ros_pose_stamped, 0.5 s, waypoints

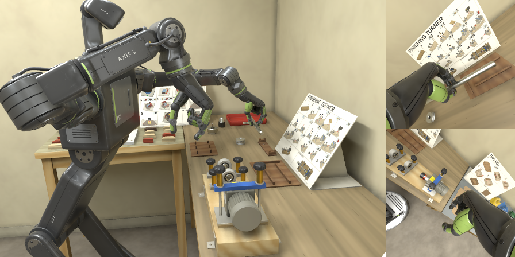R 387 -300 1168, -33 -10 -94, 90 27 -34, 26, tips 15 18 124, 15 75 126, 7 44 74, -10 40 66, -22 39 60. L 526 322 1008, 0 0 -100, -96 -27 0, 9, tips 14 -34 124, 24 -57 125, 6 -58 124, -10 -42 56, -22 -42 51. Base. Camera 568 -1030 1407, -21 93 -29, 98 21 -5
right_pose: {position: {x: 0.3865, y: -0.2996, z: 1.1682}, orientation: {x: -0.587, y: -0.791, z: 0.141, w: 0.102}}
right_gripper: {position: 0.0262}
right_thumb: {thumb_x: 0.0150, thumb_y: 0.0184, thumb_z: 0.1242}
right_index: {index_x: 0.0148, index_y: 0.0754, index_z: 0.1258}
right_middle: {middle_x: 0.0066, middle_y: 0.0439, middle_z: 0.0739}
right_ring: {ring_x: -0.0098, ring_y: 0.0400, ring_z: 0.0658}
right_little: {little_x: -0.0215, little_y: 0.0388, little_z: 0.0596}
left_pose: {position: {x: 0.5255, y: 0.3218, z: 1.0082}, orientation: {x: -0.797, y: 0.605, z: 0.001, w: 0.001}}
left_gripper: {position: 0.0088}
left_thumb: {thumb_x: 0.0142, thumb_y: -0.0340, thumb_z: 0.1240}
left_index: {index_x: 0.0237, index_y: -0.0573, index_z: 0.1253}
left_middle: {middle_x: 0.0056, middle_y: -0.0583, middle_z: 0.1245}
left_ring: {ring_x: -0.0104, ring_y: -0.0421, ring_z: 0.0558}
left_little: {little_x: -0.0220, little_y: -0.0419, little_z: 0.0506}
base: {forward: 0.0000, left: 0.0000, turn_left: 0.000}

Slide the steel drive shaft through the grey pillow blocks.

right_pose: {position: {x: 0.3863, y: -0.3000, z: 1.1682}, orientation: {x: -0.587, y: -0.791, z: 0.140, w: 0.102}}
right_thumb: {thumb_x: 0.0152, thumb_y: 0.0185, thumb_z: 0.1242}
right_index: {index_x: 0.0148, index_y: 0.0752, index_z: 0.1258}
right_middle: {middle_x: 0.0066, middle_y: 0.0438, middle_z: 0.0735}
right_ring: {ring_x: -0.0098, ring_y: 0.0400, ring_z: 0.0655}
right_little: {little_x: -0.0214, little_y: 0.0388, little_z: 0.0596}
left_pose: {position: {x: 0.5036, y: 0.2338, z: 1.0058}, orientation: {x: -0.796, y: 0.605, z: 0.002, w: -0.001}}
left_gripper: {position: 0.0000}
left_thumb: {thumb_x: 0.0179, thumb_y: -0.0610, thumb_z: 0.1125}
left_index: {index_x: 0.0215, index_y: -0.0435, index_z: 0.1196}
left_middle: {middle_x: 0.0052, middle_y: -0.0468, middle_z: 0.1184}
left_ring: {ring_x: -0.0106, ring_y: -0.0423, ring_z: 0.0557}
left_little: {little_x: -0.0214, little_y: -0.0415, little_z: 0.0509}
base: {forward: 0.0001, left: -0.0002, turn_left: 0.000}
